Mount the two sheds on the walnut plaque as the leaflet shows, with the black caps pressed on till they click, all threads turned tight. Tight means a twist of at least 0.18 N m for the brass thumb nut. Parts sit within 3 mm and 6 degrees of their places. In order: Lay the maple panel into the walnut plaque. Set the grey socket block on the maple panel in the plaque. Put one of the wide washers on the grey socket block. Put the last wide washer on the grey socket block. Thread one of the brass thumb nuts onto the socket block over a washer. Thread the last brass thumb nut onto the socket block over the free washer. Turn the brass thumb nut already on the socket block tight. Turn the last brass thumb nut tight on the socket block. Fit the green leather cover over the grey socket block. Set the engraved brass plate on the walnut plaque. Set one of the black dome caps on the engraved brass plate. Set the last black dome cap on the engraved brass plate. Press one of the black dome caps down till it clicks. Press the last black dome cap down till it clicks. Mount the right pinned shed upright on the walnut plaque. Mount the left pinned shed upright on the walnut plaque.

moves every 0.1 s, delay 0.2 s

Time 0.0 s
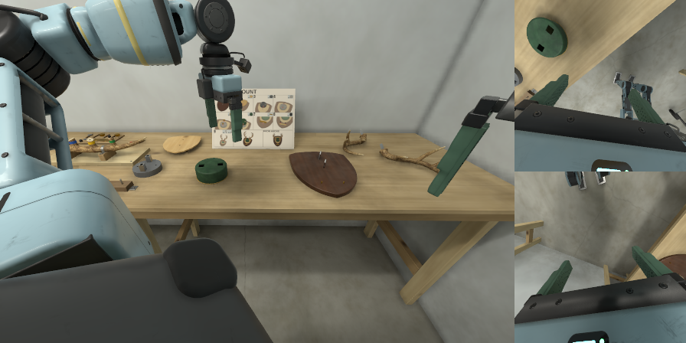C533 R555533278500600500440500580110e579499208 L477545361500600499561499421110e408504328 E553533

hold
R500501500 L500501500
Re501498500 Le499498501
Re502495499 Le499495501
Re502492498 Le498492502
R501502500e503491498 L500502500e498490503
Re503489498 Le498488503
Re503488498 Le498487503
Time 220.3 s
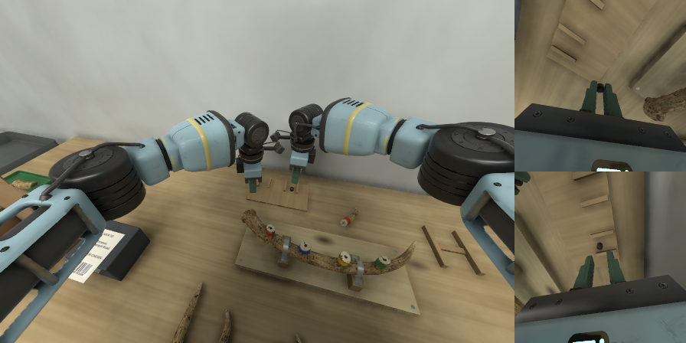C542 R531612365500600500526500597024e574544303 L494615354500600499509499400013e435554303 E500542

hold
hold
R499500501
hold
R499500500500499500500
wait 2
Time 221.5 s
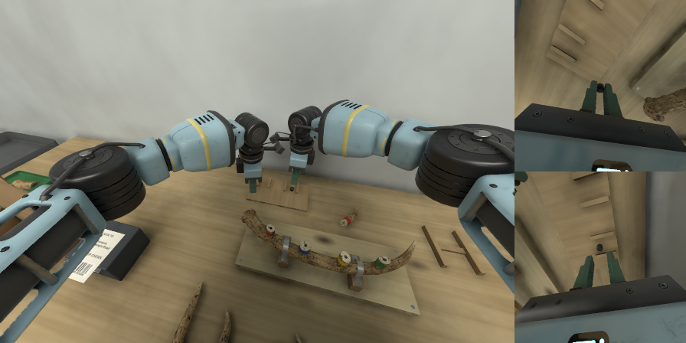C542 R530615365500600500525500597024e573546303 L494615354500600499509499400013e435554303 E500542

R499520500
R499516500
R499512500
R500508500
R500504500
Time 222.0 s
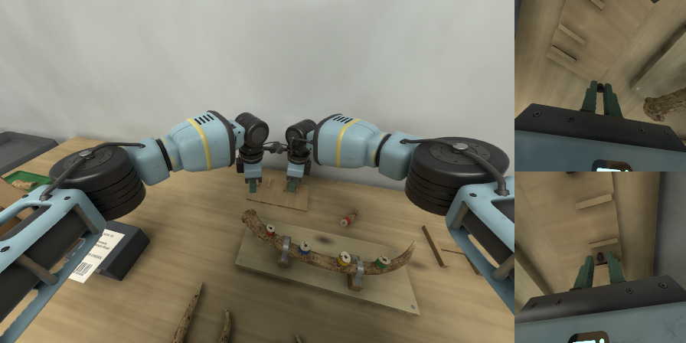C542 R529625365500600500525500597024e571551303 L494615354500600499509499400013e435554303 E500542

hold
R500501500
hold
hold
R500500500500500500476 L496496497e493494501
Re498496501 L492491493
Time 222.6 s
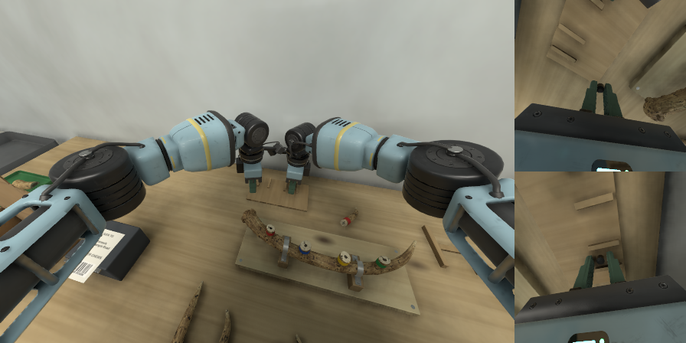C542 R529626365500600500525500597024e571552303 L494615354500600499509499400013e435554303 E500542

R500499500 L484482487
L478476480
R500498500 L472470475
R500495500 L469466472
R500488499 L468464471
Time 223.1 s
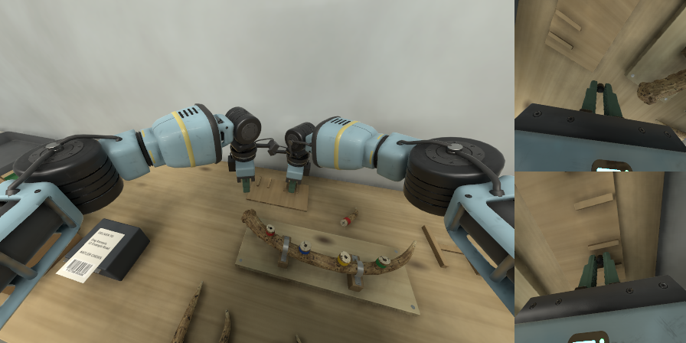C542 R529626365500600500525500597013e571551303 L487606347501600500509500400013e420548302 E500542

R499482497500501500500 L469466472
R497476490500504500500 L473471476e468483488
R494472481499508500500 L479478481
R492470469499513500500 L487486488
R489471461500516500500 L494493494
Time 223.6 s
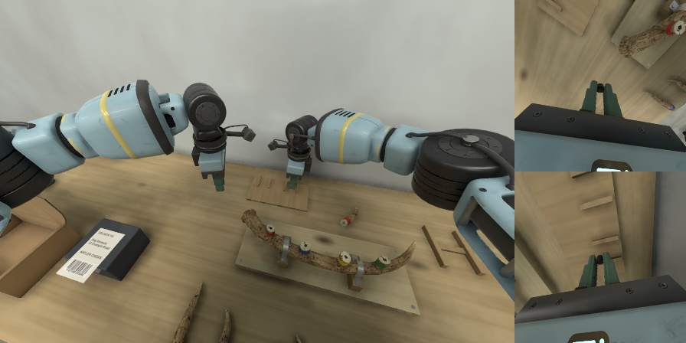C542 R529617362500600500529500596013e575543302 L471589333501600500509500400013e401540296 E500542

R488474455500519500500 L498497498
R486476451499521500500 L499499500
R485479448499521500500
R485482447499522500500e508476492
R485485447499523500500 L500500500
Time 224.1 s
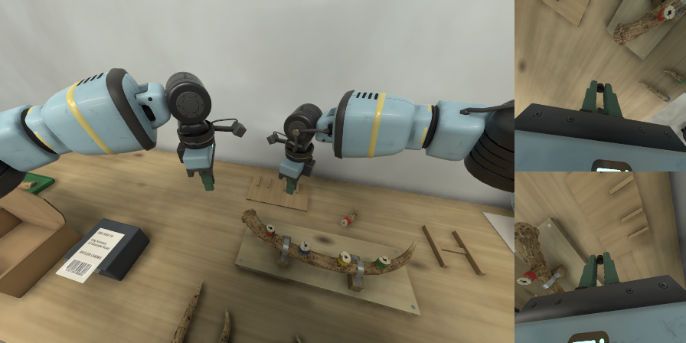C542 R521601337500600501562499579013e586530298 L468586331500600499509499400013e399539296 E500542

R485488446499523500500
R484490445499523500500
R485492446499522500500
R486495452499520500500
R488497459499518499500e487484498
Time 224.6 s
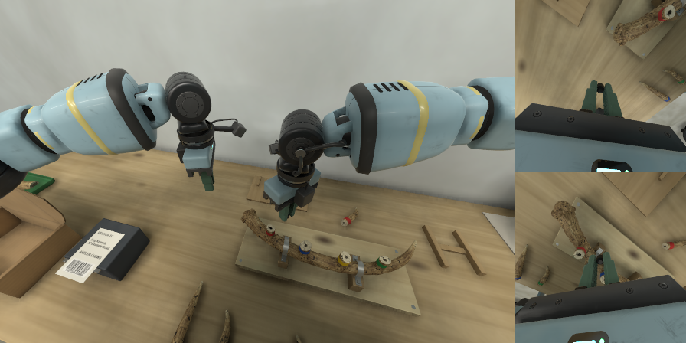C542 R514595311500600500586500550013e586520295 L468586331500600499509499400013e399539296 E500542

R491497470499513500500e489487498
R494498480499508500500
R497500491499504500500
hold
hold
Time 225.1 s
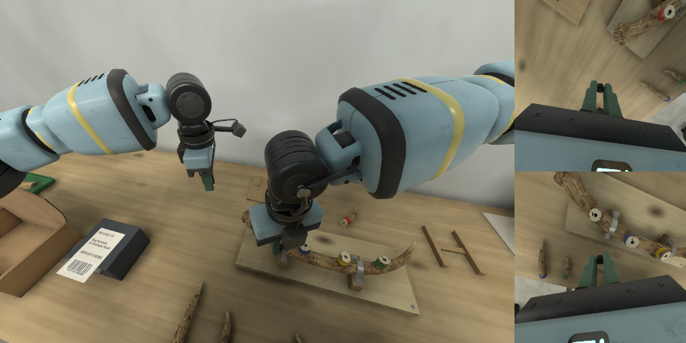C542 R509594294500600499596500528013e582515294 L468587331500600499509499400013e400540296 E500542

hold
hold
B496497500
B488492499
B478486498
B469480497
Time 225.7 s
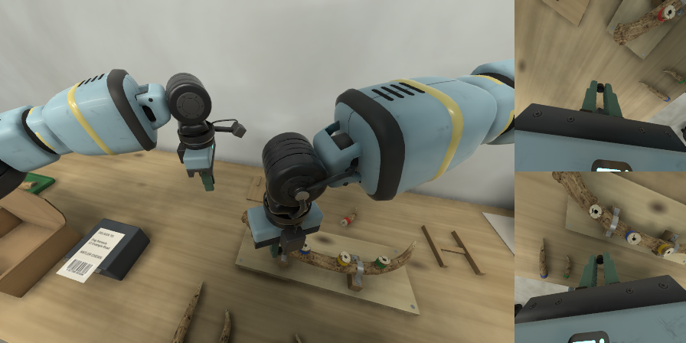C542 R509594294500600499596500527013e583515293 L468587331501600499509499400013e401539294 E500542

B462474496
R501499498501500500500 B456470495
B451467494
B448466494
B447465494
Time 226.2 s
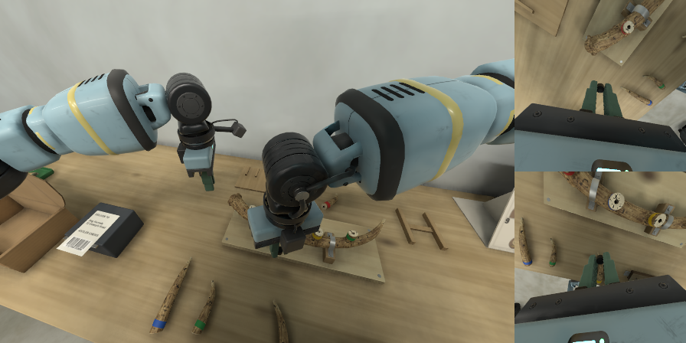C542 R509594294501600499596500527013e583515291 L468587331500600499509499400013e402539293 E500542

B448465495
B449466495
B452468495
B458472495
B464476496
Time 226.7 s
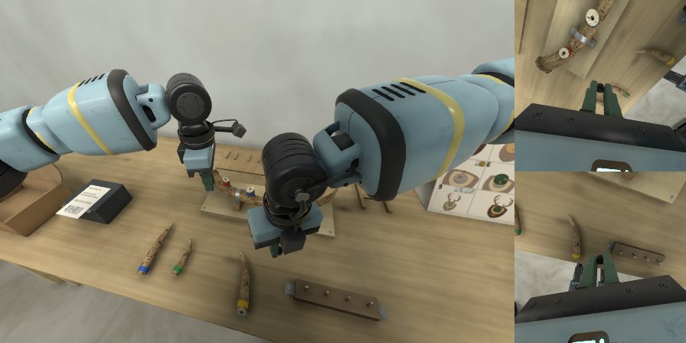C542 R508594294500600500596500527013e583515292 L468587331500600499509499400013e401539293 E500542

L499501502500500500500 B472481497
B480486498
B489493499
R499501502
B501499500
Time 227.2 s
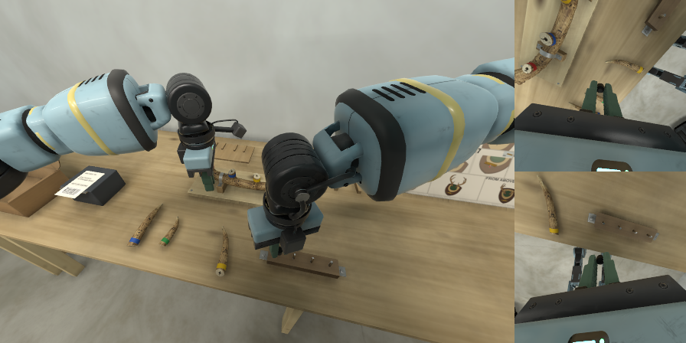C542 R508594294500600500596500527013e581515295 L468587331500600500510500400013e399539296 E500542

B501497499
B500495499
B500493499
B500492499
B500490499
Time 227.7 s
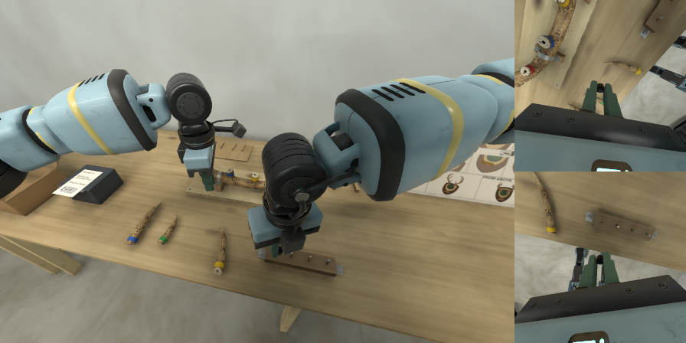C542 R508594294500600500596500527013e581515294 L468587331500600499509499400013e399539296 E500542

B501489499
B501487499
B501486498
B501484498
B501483498
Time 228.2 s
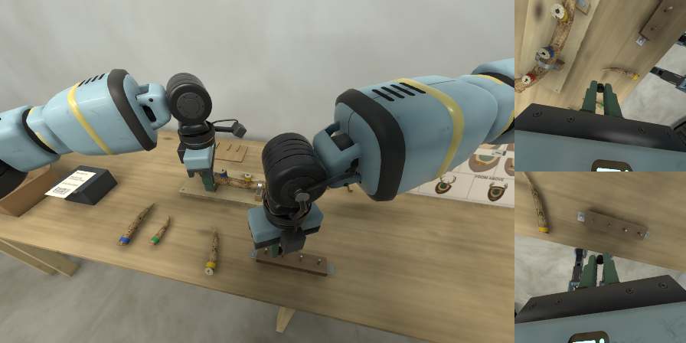C542 R509594294501600500596500527013e581515294 L468587331500600499509499400013e400539296 E500542

B501481498
B501480497
B501479497
B501477497
B502475497
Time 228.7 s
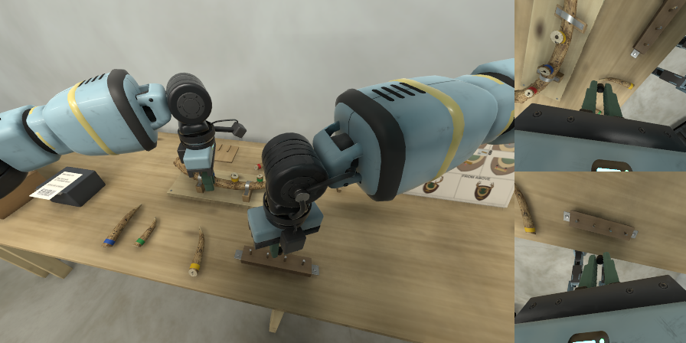C542 R509594294501600500596500527013e583515294 L468587331500600499509499400013e401539296 E500542

B502474497
B502473496
B501472496
B501471496
B502470496
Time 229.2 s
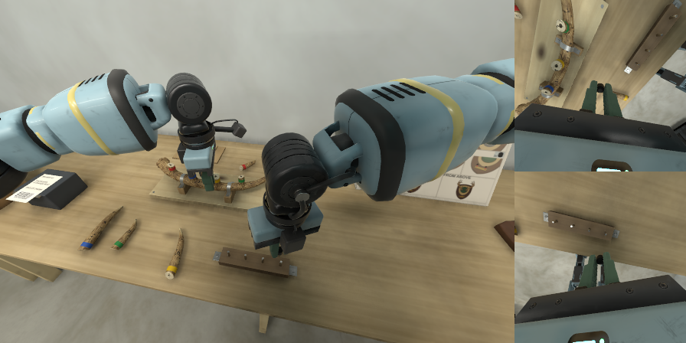C542 R509594294501600500596500527013e581515294 L468587331500600499509499400013e400539296 E500542

B502468496
B502467496
B502467496
B502466496
B502465496
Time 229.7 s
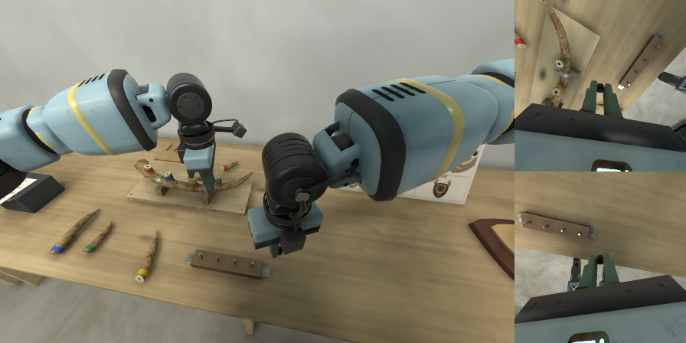C542 R508594294500600500596500527013e583515294 L468587331500600499509499400013e401539296 E500542

B502463495
B502462495
B502462495
B503462495
B503461495
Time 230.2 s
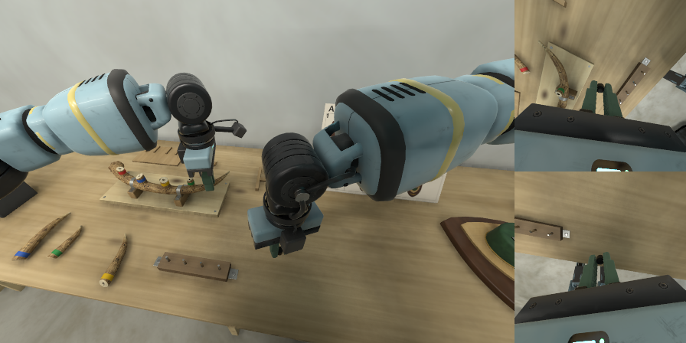C542 R508594294500600500596500527013e583515294 L468587331500600499509499400013e402539296 E500542

B502460495
B502460495
B502460495
B503459495
B503459495
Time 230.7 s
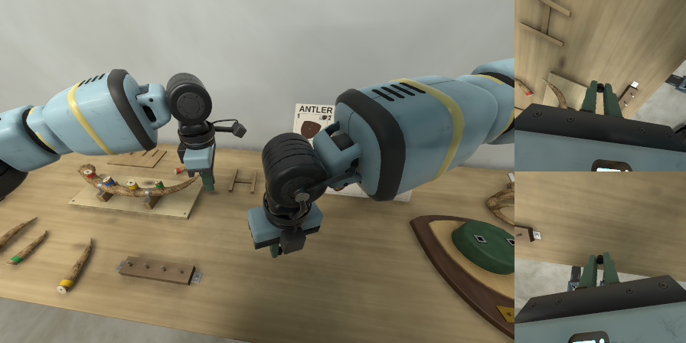C542 R508594294500600500596500527013e581515294 L468587331500600499509499400013e399539296 E500542

B502459495
B502458494
B502458494
B503459495
B503459495
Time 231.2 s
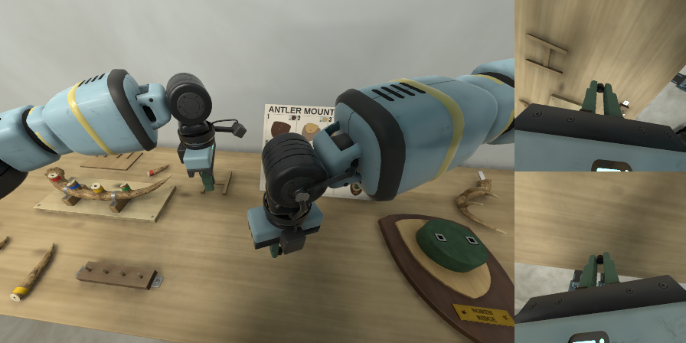C542 R509594294501600500596500527013e584515294 L468587331500600499509499400013e402539296 E500542

B503458495
B502458495
B502459495
B502459494
B502460494
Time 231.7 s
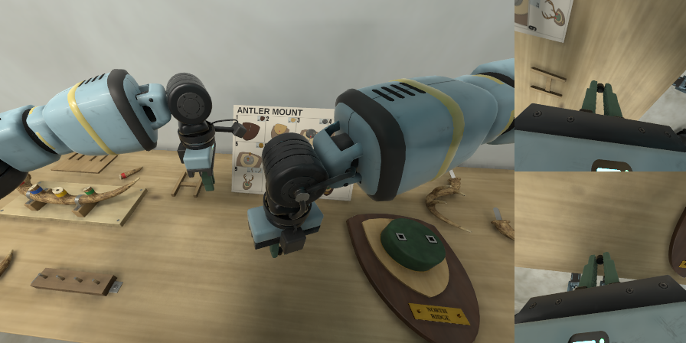C542 R508594294500600500596500527013e581515294 L468587331500600499509499400013e399539296 E500542

B502460495
B503460495
B503461495
B502462495
B502463496
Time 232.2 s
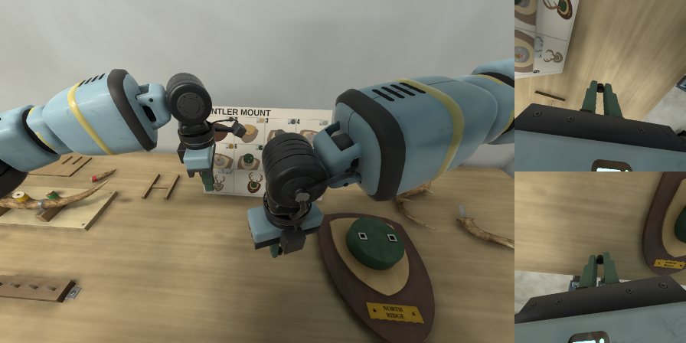C542 R509594294500600500596500527013e583515294 L468587331500600499509499400013e402539296 E500542

B502463496
B502464495
B502464495
B502465496
B502466496
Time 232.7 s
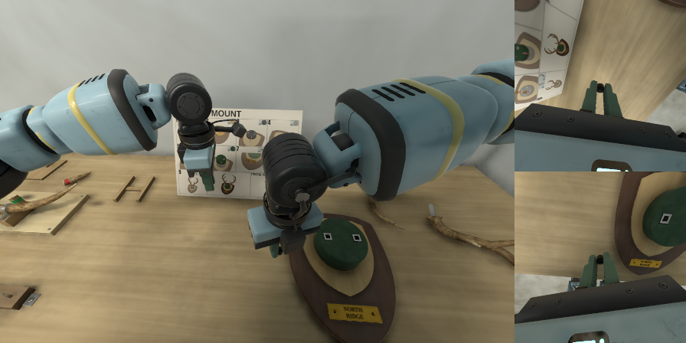C542 R508594294500600500596500527013e583515294 L468587331500600499509499400013e402539296 E500542

B502468496
B502469496
B502469496
B502470496
B502472496
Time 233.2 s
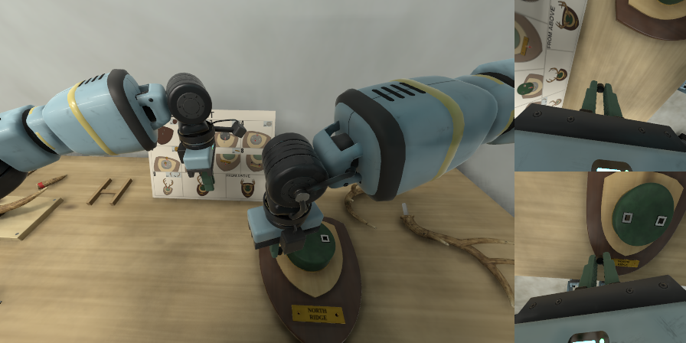C542 R509594294500600500596500527013e583515294 L468587331500600499509499400013e401539296 E500542

B502473496
B501475497
B501476497
B501477497
B502478497
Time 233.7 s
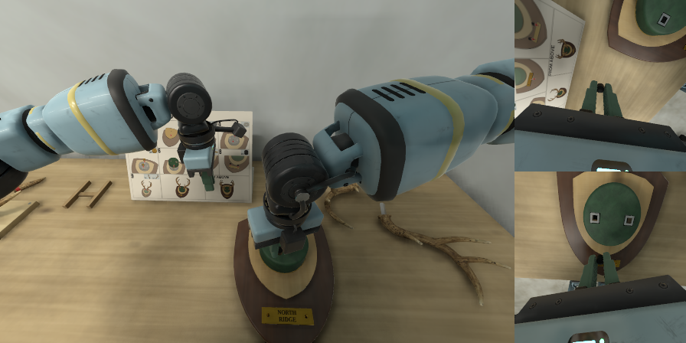C542 R509594294500600500596500527013e581515294 L468587331500600499509499400013e400539296 E500542

B502480498
B501482498
B501483498
B501484498
B501486498
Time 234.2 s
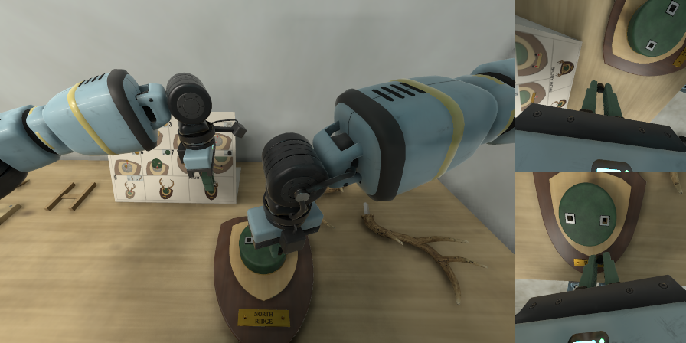C542 R508594294500600500596500527013e582515294 L468587331500600499509499400013e400539296 E500542

B500488498
B500489499
B501490499
B501492499
B501494499
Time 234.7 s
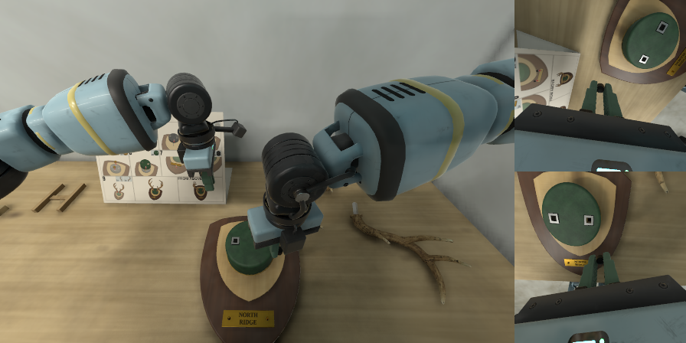C542 R509594294500600500596500527013e581515294 L468587331500600499509499400013e400539296 E500542

B500496499
B500497500
hold
hold
hold
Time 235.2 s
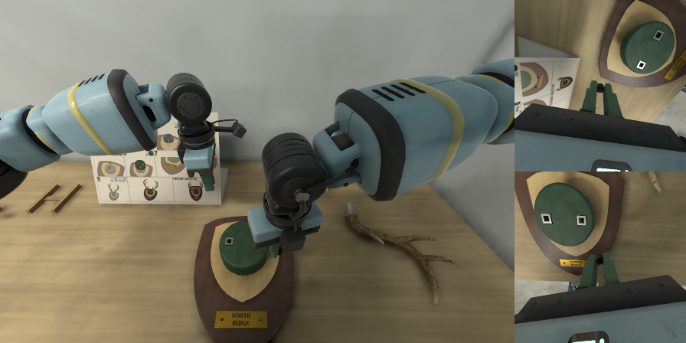C542 R509594294501600500596500527013e581515294 L468587331500600499509499400013e400539296 E500542

hold
hold
hold
R499503495500496499500
R497507490499492499500
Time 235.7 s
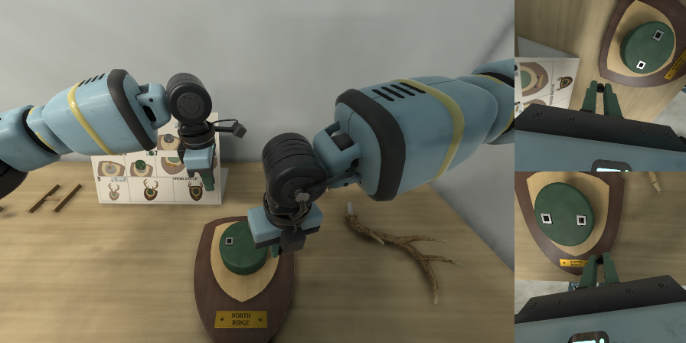C542 R509594294500600500596500527013e581515294 L468587331500600499509499400013e400539296 E500542

R495512482499485498500
R493517475499480498500
R491523469500475499500
R490527466499473500500
R491528468499475502500
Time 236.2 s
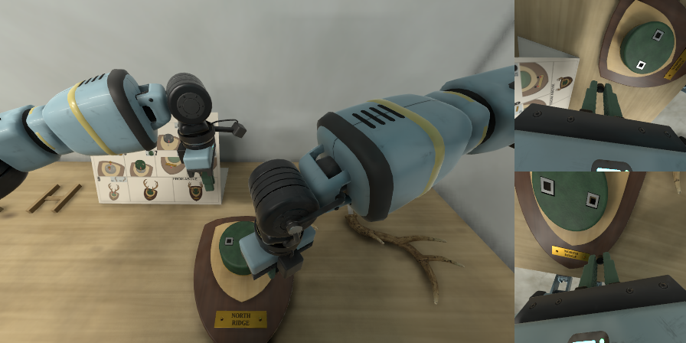C542 R505603281504600500580497560013e573519297 L468587331500600499509499400013e400539296 E500542

R491527473500480503500e477513506
R494523480500485503500
R496518487500491502500
R498512493500496501500
R499507498
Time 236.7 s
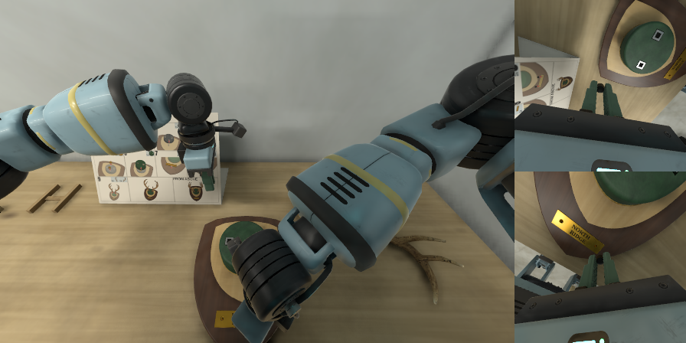C542 R501616270500600500560500580013e563526301 L468587331500600499509499400013e400539296 E500542

hold
R500501501500500500500
hold
hold
hold
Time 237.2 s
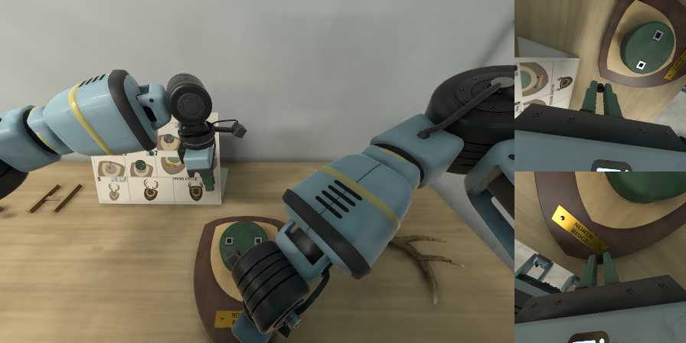C542 R501617270500600500559500580013e562528301 L468587331500600499509499400013e400539296 E500542

hold
hold
R501500499
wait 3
R499500501
R498501502
R496503502
R495504503
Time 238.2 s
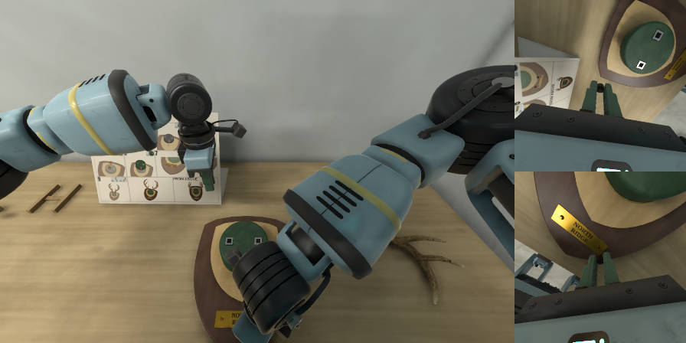C542 R501617270500600500559500580013e562528301 L468587331500600499509499400013e400539296 E500542

R495505503
R496506503
R498507502
R499507501
R499505500
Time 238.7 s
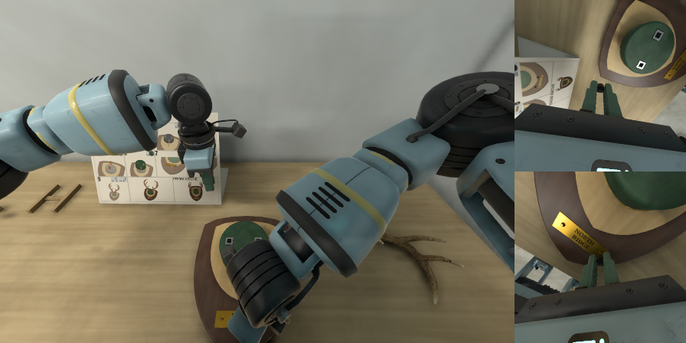C542 R499619271500600500560500580013e560530302 L468587331500600499509499400013e400539296 E500542

R500504500
R500503500
R500503500
R500502500
R500502500
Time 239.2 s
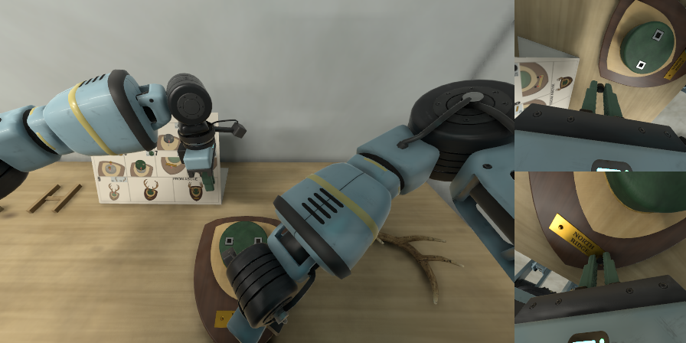C542 R499622272500600500559500580013e559532302 L468587331500600499509499400013e400539296 E500542

hold
hold
R500500500500500500510
R500500500500500500509
hold
